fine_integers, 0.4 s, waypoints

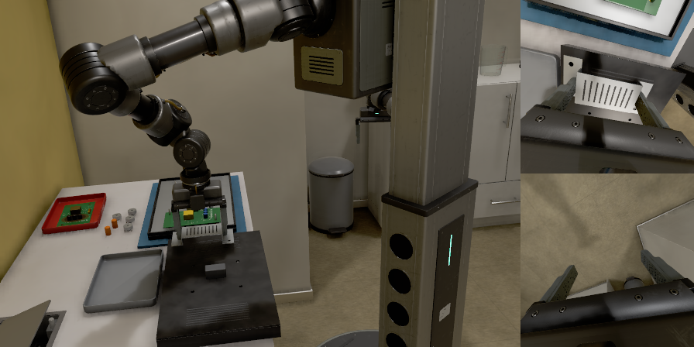R 425 -503 25, 0 0 -100, 74 68 0, 110. L 238 394 69, 0 0 -100, -58 -82 0, 95. Base. Camera -702 972 645, 72 -59 -37, -65 -76 -6
42471,-50296,2506,-12639,-28758,5,11000,23815,39389,6870,-29930,9532,63,9545,0,0,0

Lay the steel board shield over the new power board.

42497,-50327,2471,-12652,-28786,-4,11000,30720,36189,10300,-29964,9565,-43,9067,-19,0,11
